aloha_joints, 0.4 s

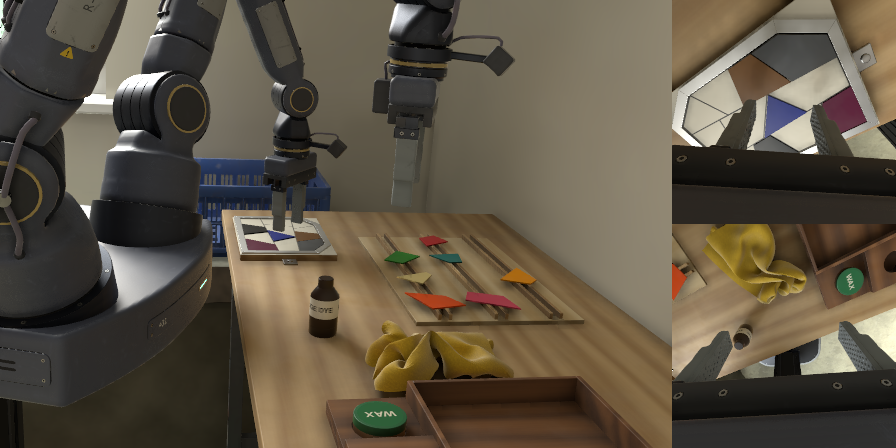R joints -27 32 6 88 -21 73 41, 444 -28 1046, 0 0 -100, 0 -100 0, 110. L joints 58 12 2 130 -28 24 -49, 207 438 848, 0 0 -100, -29 -96 0, 56. Torso joints 513. Base. Camera 500 -892 1244, -15 95 -28, 98 17 7
[1.010, 0.201, 0.030, 2.263, -0.491, 0.426, -0.850, 0.51, -0.476, 0.555, 0.101, 1.533, -0.364, 1.272, 0.714, 1.00, 0.513, 0.000, 0.000, 0.000]

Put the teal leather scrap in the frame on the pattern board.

[0.708, 0.352, 0.012, 2.028, -0.501, 0.591, -0.316, 0.51, -0.476, 0.555, 0.101, 1.533, -0.364, 1.272, 0.714, 1.00, 0.513, 0.000, 0.000, 0.000]
